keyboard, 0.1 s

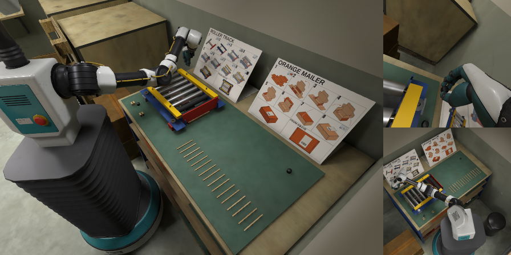R -65 650 1175, 1 100 0, -36 0 93, 9, tips 15 36 124, 24 60 125, 6 60 125, -10 40 59, -21 40 54. Base. Camera 757, -5 73 68, 100 6 0

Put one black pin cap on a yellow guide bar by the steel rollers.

> a1 r12 s17 q4 x9
